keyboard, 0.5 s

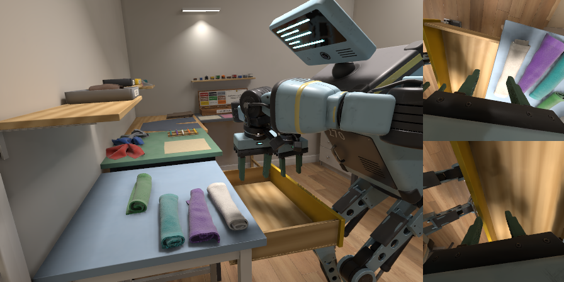R 275 350 847, 8 99 9, -98 9 -19, 50. L 106 270 646, -3 98 18, -98 0 -19, 59. Base. Camera 1162, -1 25 97, 100 5 0

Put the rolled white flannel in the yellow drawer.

R> a77 r20 s27 k5 e1 z12 L> a12 f11 s9 i1 z6
